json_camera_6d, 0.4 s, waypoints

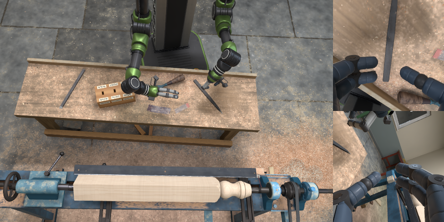R 45 -79 1360, 98 18 -1, 1 -10 -99, 22, tips 0 -20 146, 12 19 146, -12 19 146. L 248 -140 1487, -4 38 92, -81 53 -26, 30, tips 0 24 129, 12 -22 130, -12 -22 130. Base. Camera 1422, 5 -38 -92
{"right": {"position": [0.045, -0.079, 1.360], "rotation": [0.177, -0.979, 0.100, 0.011, -0.099, -0.995], "gripper": 0.022, "thumb": [0.000, -0.020, 0.146], "index": [0.012, 0.019, 0.146], "middle": [-0.012, 0.019, 0.146]}, "left": {"position": [0.248, -0.140, 1.487], "rotation": [0.589, 0.758, -0.282, -0.807, 0.531, -0.257], "gripper": 0.030, "thumb": [0.000, 0.024, 0.129], "index": [0.012, -0.022, 0.130], "middle": [-0.012, -0.022, 0.130]}, "base": [0.000, 0.000, 0.000]}

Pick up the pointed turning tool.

{"right": {"position": [0.139, -0.103, 1.415], "rotation": [-0.369, -0.870, 0.326, 0.050, -0.369, -0.928], "gripper": 0.023, "thumb": [0.000, -0.021, 0.146], "index": [0.012, 0.019, 0.147], "middle": [-0.012, 0.019, 0.147]}, "left": {"position": [0.248, -0.140, 1.487], "rotation": [0.589, 0.758, -0.282, -0.807, 0.531, -0.257], "gripper": 0.030, "thumb": [0.000, 0.024, 0.129], "index": [0.012, -0.023, 0.130], "middle": [-0.012, -0.023, 0.130]}, "base": [0.000, 0.000, 0.000]}
